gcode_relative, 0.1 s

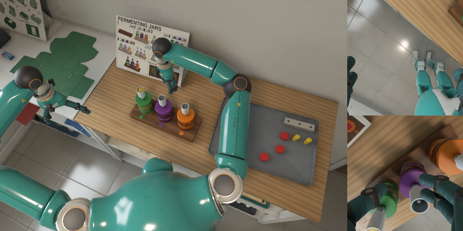R 513 -129 238, 0 -1 -100, -94 -34 0, 43, tips 0 -33 146, 12 26 147, -12 28 147. L 397 272 340, 0 0 -100, 0 -100 0, 126, tips 0 75 145, 12 -74 147, -12 -74 147. Base. Camera -80 -97 1088, 46 -3 -89, -19 -98 -7

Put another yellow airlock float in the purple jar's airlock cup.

T1 G91 G1 X-4.4 Y-23.2 Z-5.5 A0.0 B0.0 C0.0 S31.4
T1 M100 (thumb) 0.0 -1.3 -0.9
T1 M100 (index) 0.0 -5.3 -1.0
T1 M100 (middle) 0.0 -4.5 -1.0
